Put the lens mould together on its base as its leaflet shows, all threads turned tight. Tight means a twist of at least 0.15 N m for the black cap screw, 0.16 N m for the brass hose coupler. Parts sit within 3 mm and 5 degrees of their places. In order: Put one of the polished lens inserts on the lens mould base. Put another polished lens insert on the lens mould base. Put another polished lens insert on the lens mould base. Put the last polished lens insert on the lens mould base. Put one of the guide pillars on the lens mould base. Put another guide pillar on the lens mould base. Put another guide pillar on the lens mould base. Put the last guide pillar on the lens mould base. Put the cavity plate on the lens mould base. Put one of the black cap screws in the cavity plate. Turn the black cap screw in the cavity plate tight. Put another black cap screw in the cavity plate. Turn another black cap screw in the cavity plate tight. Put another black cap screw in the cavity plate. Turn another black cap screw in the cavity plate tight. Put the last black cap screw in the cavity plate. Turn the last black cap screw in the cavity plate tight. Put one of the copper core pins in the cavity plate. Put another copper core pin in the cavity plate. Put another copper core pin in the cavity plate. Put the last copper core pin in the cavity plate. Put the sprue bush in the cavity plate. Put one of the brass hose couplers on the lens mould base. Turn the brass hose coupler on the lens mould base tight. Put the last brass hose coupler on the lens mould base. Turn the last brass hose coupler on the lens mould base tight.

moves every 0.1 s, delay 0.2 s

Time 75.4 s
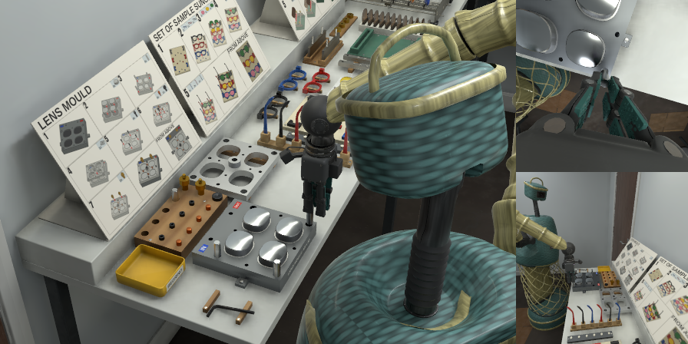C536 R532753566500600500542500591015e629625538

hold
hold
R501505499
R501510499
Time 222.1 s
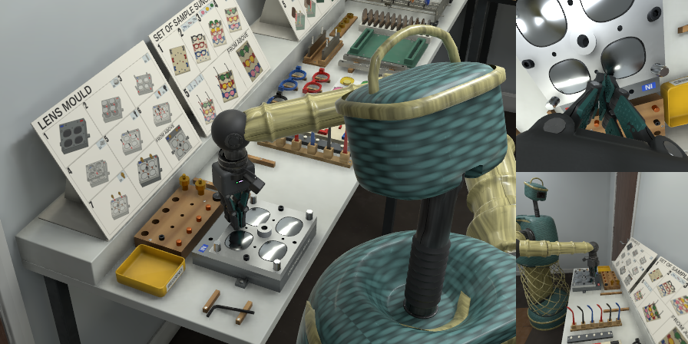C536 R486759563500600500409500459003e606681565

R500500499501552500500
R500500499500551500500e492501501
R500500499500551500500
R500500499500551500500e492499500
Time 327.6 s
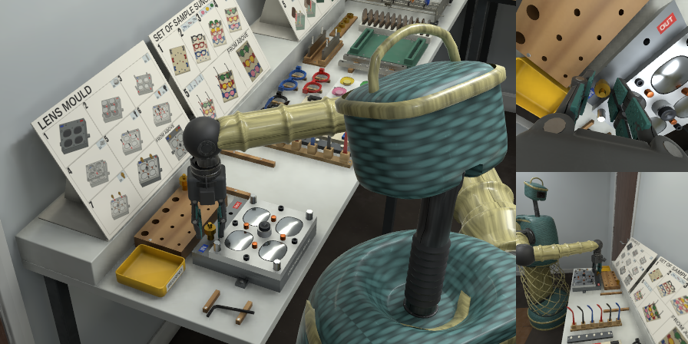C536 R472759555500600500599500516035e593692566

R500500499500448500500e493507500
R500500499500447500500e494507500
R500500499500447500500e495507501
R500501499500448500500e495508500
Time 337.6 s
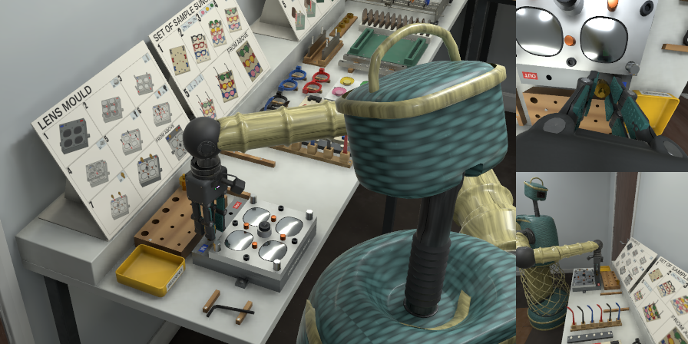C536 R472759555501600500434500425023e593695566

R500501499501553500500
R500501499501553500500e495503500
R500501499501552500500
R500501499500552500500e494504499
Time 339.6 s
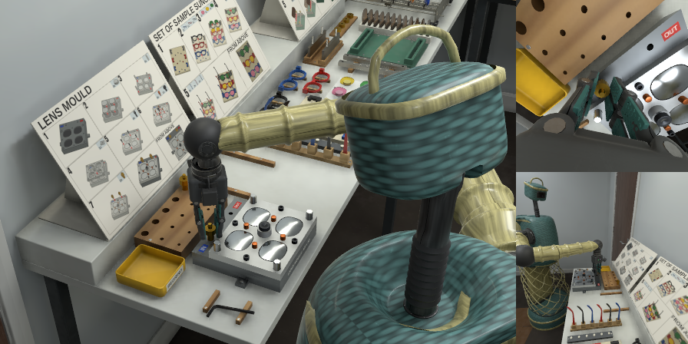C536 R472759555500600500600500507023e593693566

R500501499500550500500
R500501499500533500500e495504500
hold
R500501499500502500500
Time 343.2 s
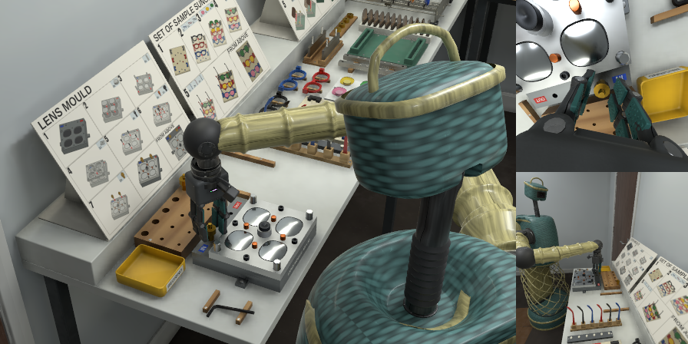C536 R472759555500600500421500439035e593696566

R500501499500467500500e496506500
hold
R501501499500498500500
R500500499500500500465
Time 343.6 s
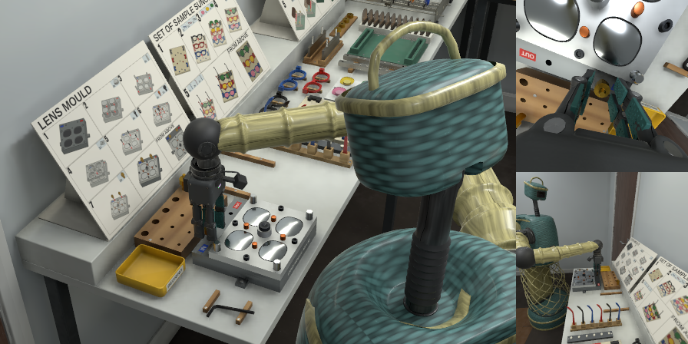C536 R472759555500600500468500405035e593696566

R500500498
hold
hold
R501501499500502500500
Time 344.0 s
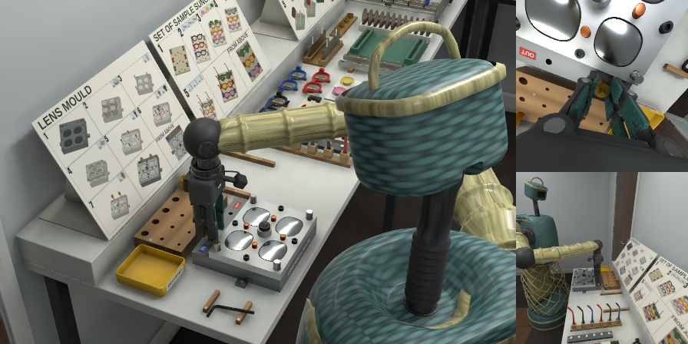C536 R472759555500600500468500405023e593696566

R500501499500519500500
R500501499500539500500e494503499
R500501499500548500500e494506500
R501501499500550500500e495506500
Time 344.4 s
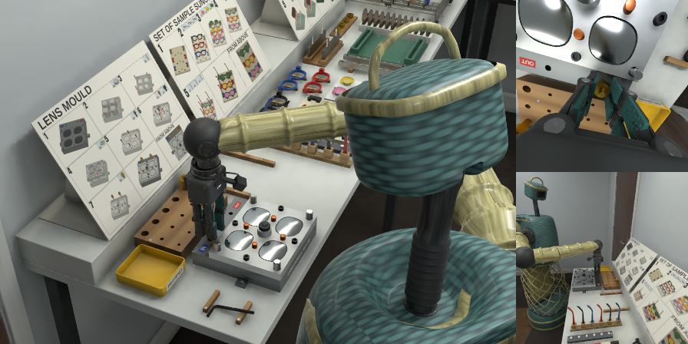C536 R472759556500600500450500413023e593695566

R500501498500551500500e495504500
R500501498500550499500e495506500
R500501498500550499500
R500501498500550500500e495504500
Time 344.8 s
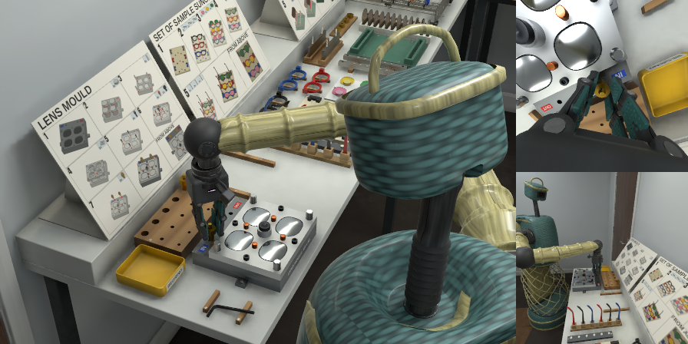C536 R472759556500600500404500471023e593696566

R500501498500550500500e494506499
R500501498500550499500e493504500
R500501498500551499500e493504499
R500501498500551499500e493504500
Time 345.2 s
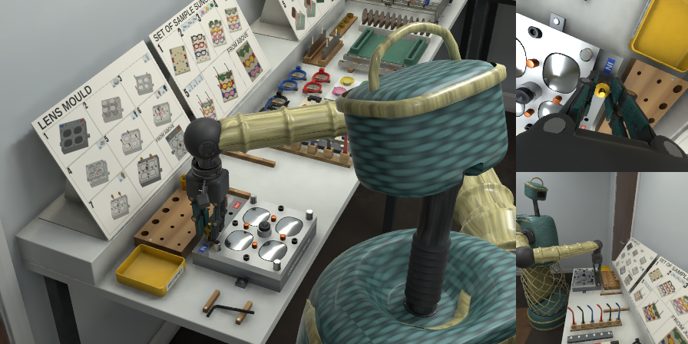C536 R472759556500600500410500543023e594695566

R500501498500550499500
R500501499500550500500e494503500
R500501499500550500500
R500501499500550500500e493504499
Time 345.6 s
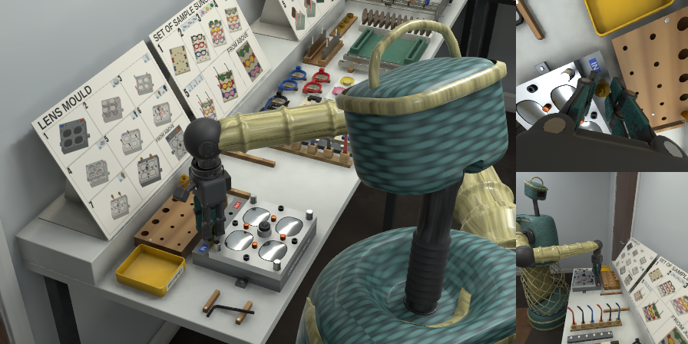C536 R472759555500600500464500593023e593694566

R500501499500551500500e493505500
R500501499500551500500e494507500
R500501499500550500500
R500501499500550499500e494505500
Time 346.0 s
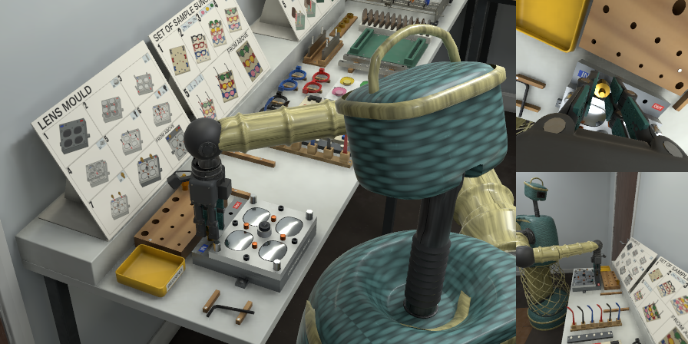C536 R472759555500600500538500593023e593694566

R500501499500550499500
R500501499500550500500e494504499
R500501499501551500500e494505500
R500501499501551500500e495506500
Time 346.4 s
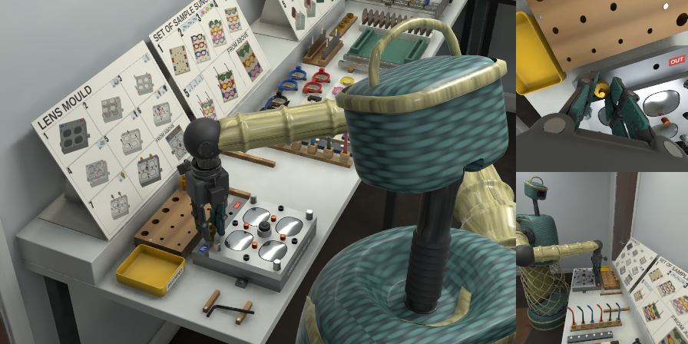C536 R472759555500600500591500542023e593693566

R500501499500550500500
R500501499500544500500e494503500
R500501499500536499500
R500501499500527500500e495506500
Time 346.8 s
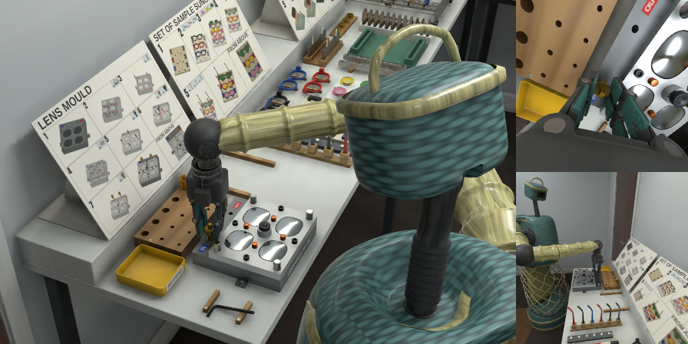C536 R472759555500600500596500471023e593692566

R500501499500519500500
R500501499500513500500
R500501499500510500500
hold
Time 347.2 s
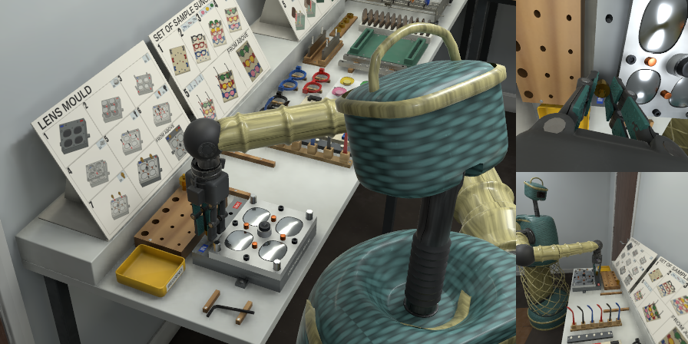C536 R472759555500600500580500440023e593692566

R500500499500503500500
hold
hold
R500500499500501500512
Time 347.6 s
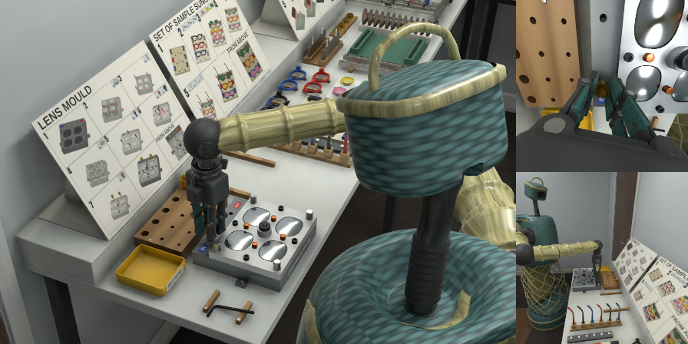C536 R472759555500600500576500435023e593691566

hold
hold
hold
hold
hold
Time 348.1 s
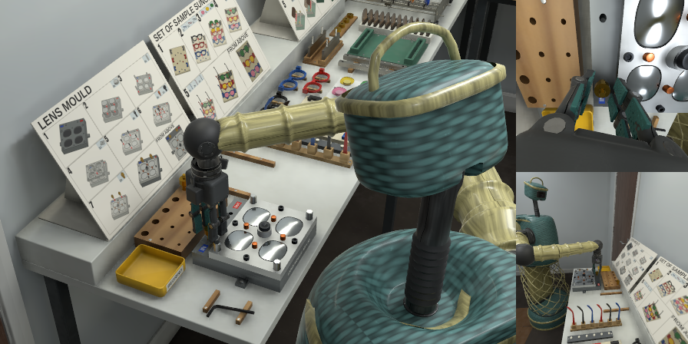C536 R472759555500600500575500434035e593691566

R500485500501499500500e495501500
R499472504501495500500
R494476516500481500500
R490490528499466500503e485504499
R488498534500459500500e483510499
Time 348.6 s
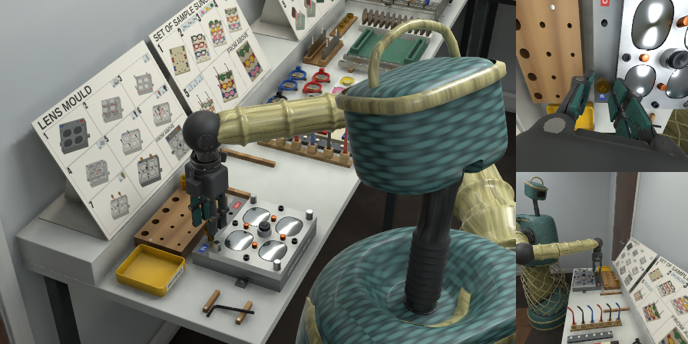C536 R472753557500600500577500436035e593689566

R489499536500458500500e482509499
R489496535501457500500e479507499
R488497534501457500500e477509499
R488499535501458500500e476508498
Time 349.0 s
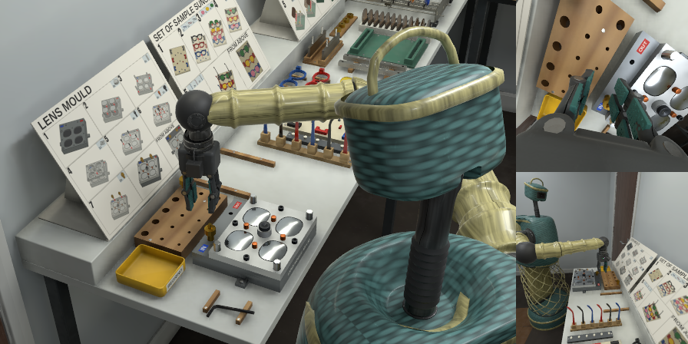C536 R467750571500600499599500487038e589689565

R488498536500458501500e476506497
R488497535500457501500e474506496
R489497534501457501500e472506496
R489499531502457500500e472509495
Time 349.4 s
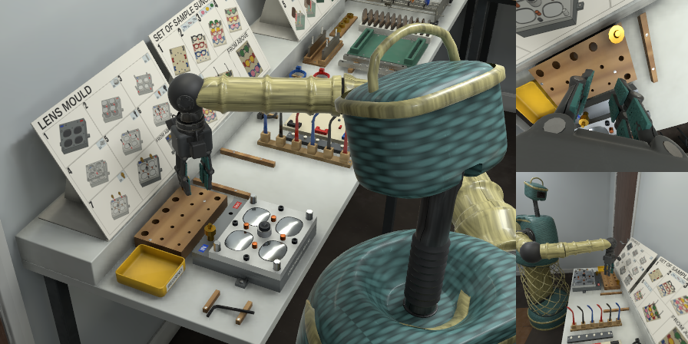C536 R462749586500600499587500549038e582690565

R491505526501466500500e474511495
R495514515501482500500e478515497
R498516506e487514497
R500511500e488509498
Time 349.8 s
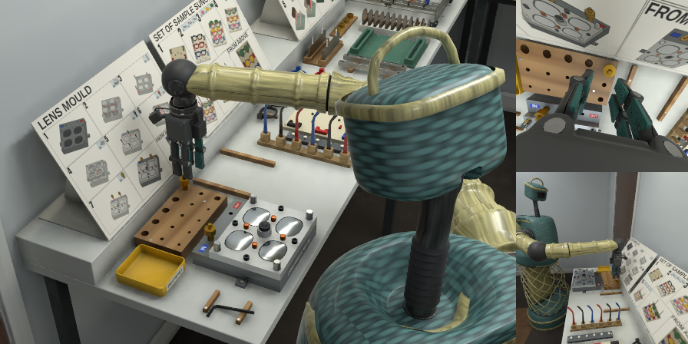C536 R457749600501600499545501589038e574691563

R500502500e489507498
Re489506498
hold
hold
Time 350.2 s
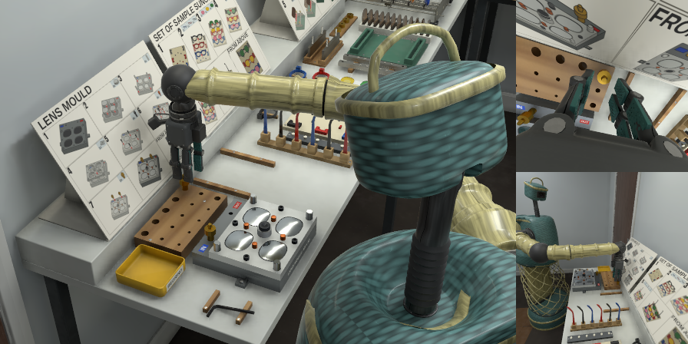C536 R456753602501600500541500591038e573693563

hold
hold
hold
hold
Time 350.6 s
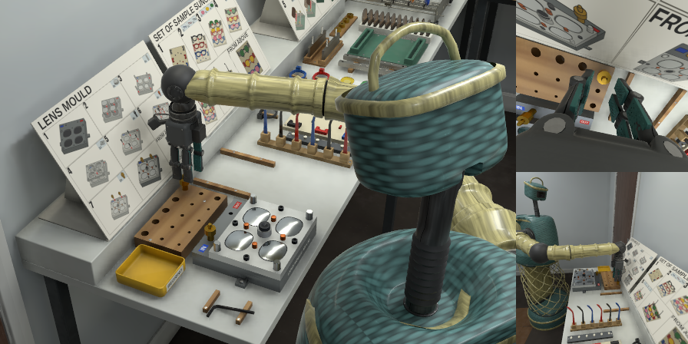C536 R456753602501600500541500591038e573694563

R501507499500500501500
R501513498
R501516499
R500514499
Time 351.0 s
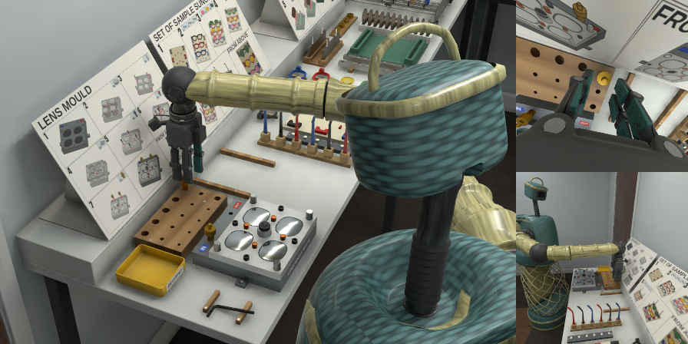C536 R457755602500600500541500591038e573694564

R501508498
hold
R501500499
R500500499500500500462
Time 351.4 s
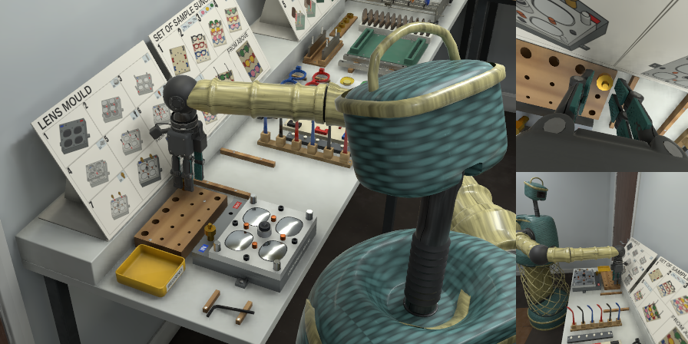C536 R457760602500600500541500591038e574696564

hold
hold
hold
hold
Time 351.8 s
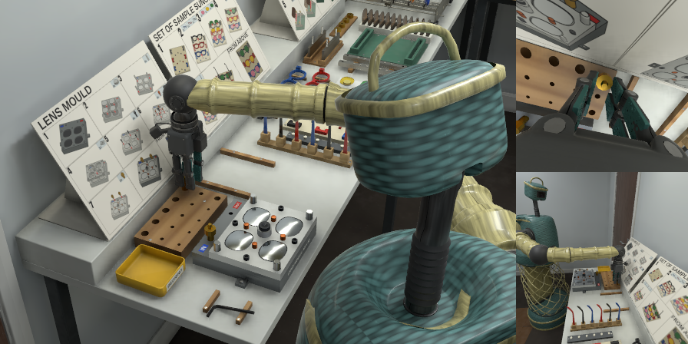C536 R457760602500600500541500591025e574696564

hold
R500495499
R501490499500498500500e488503498
R502481498500488500500e491501498
R506476495500477500500e496497499
R517478486500472500500e510496502
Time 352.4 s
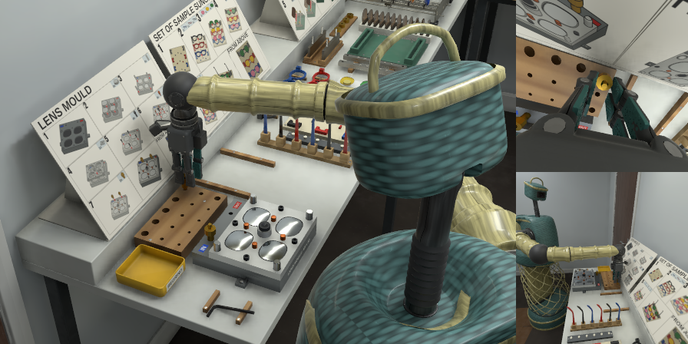C536 R457757602500600500538500592025e574695564

R530486476500472500500e527498504
R537491471500473500500e535499504
R539494470499475500500e536502503
R537495470499477499500e532504502
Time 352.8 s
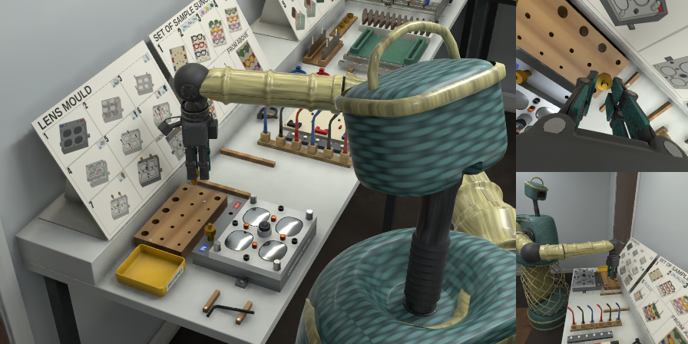C536 R466749595499600501499499600025e583692565

R535496471499479499500e529505501
R529499476499482499500e523505500
R522504482499486500500e515507500
R512511489e505510500
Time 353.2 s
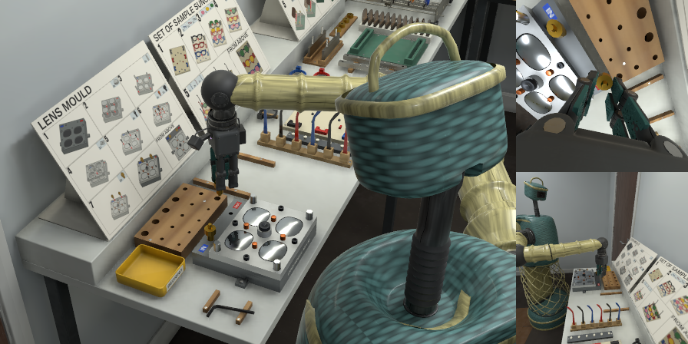C536 R481747583499600501466499594025e601691566

R504514495499498500500e495511501
R501510498e493509501
Re492506501
hold
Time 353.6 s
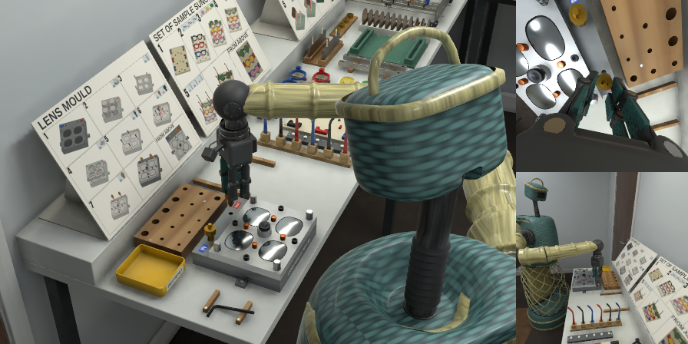C536 R486751580500600500457500590025e608693566

R500500499
hold
hold
hold
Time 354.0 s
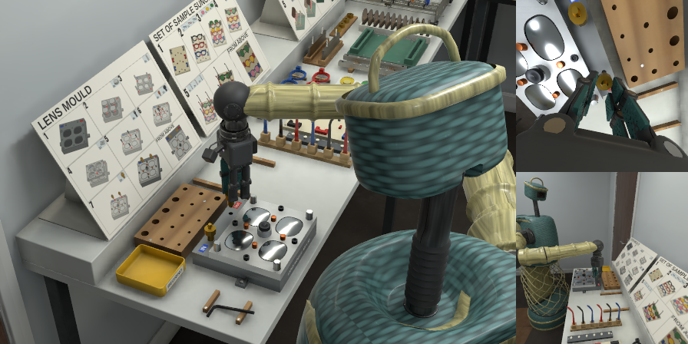C536 R486752580499600500457500590025e608694566

R500505499
R500510499
R500511499
R500509499
R500508499
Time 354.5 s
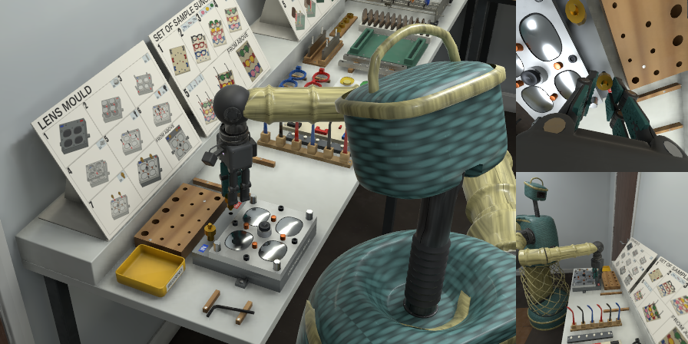C536 R486754580499600500457500590025e608694566

R500508499
hold
R501501499501500500500
hold
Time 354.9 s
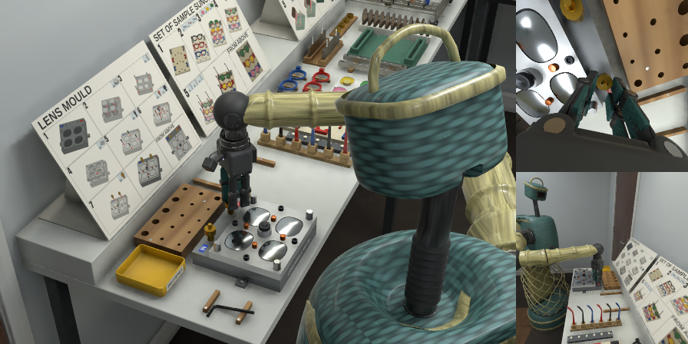C536 R486758580499600499457500590025e608695566

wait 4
R500501499500500500510
hold
R500501499
R500500499501500500500
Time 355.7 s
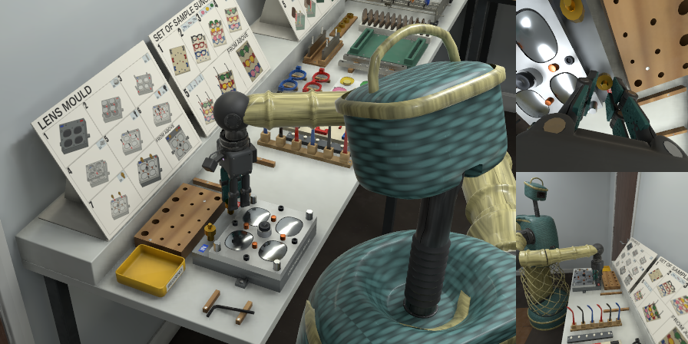C536 R486758580499600499457500590029e608695566

R497500497e488508501
R491499494e484507501
R490500494e482506501
hold
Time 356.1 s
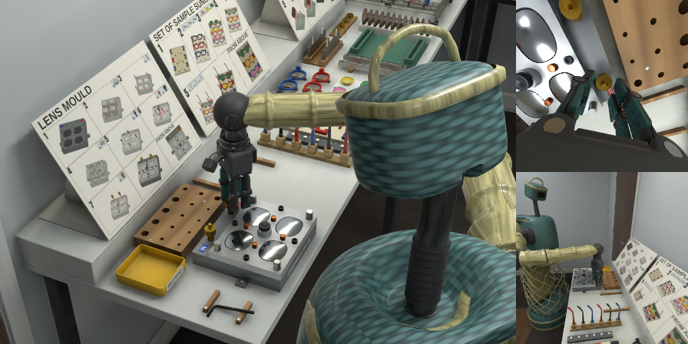C536 R485758579499600500457500590035e607696566

hold
hold
R500501499500480500500
R499501498500460500500e491505500
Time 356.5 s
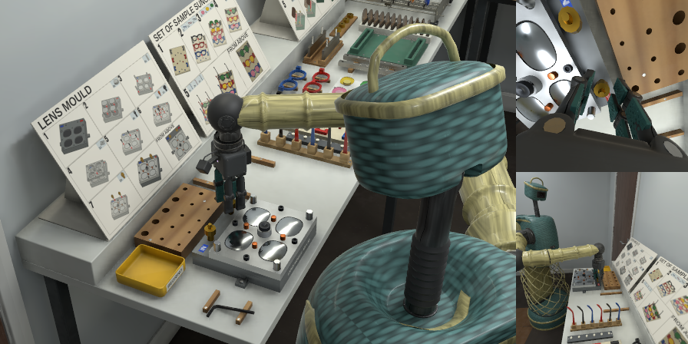C536 R483758578500600500457500590035e605696566

R500499498500452500500
R501499499500452500500e492507501
R500498500500452500500
R500502498500452500500e491508501
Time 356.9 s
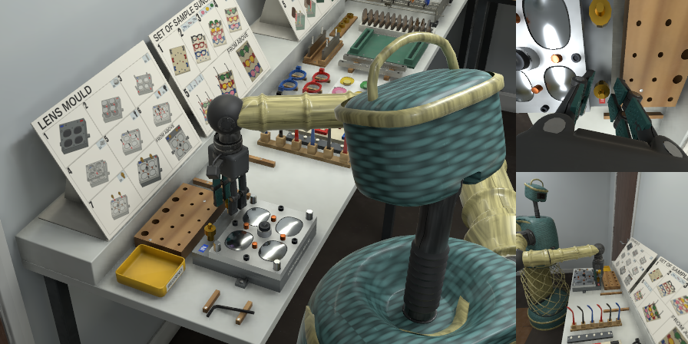C536 R483758578500600500421500561035e605696566

R500502498500452500500
R500501499500452501500e493506500
R500500499500452501500e494506500
R501499499501452500500e493507501
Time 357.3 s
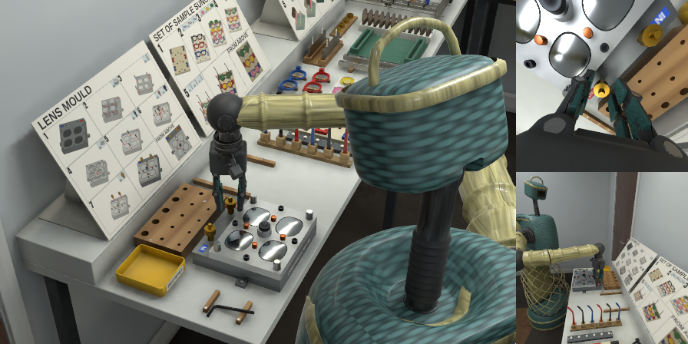C536 R483758578500600500400500494035e604696566

R500498499501452500500
R500501498500455500500e492505500
R500502499500472500500
R500500500500490500500
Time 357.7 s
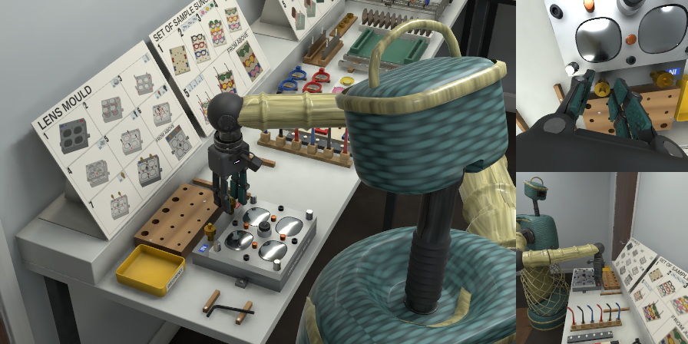C536 R483757578500600500429500429035e605696566

hold
R500500498500500500465
hold
hold
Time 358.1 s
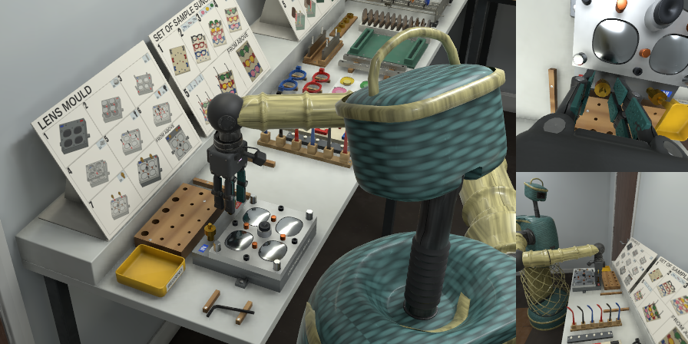C536 R483758578500600500449500414035e605697566

hold
R500501499500504500500
R500501499500521500500e492505501
R500501499500540500500e492505500
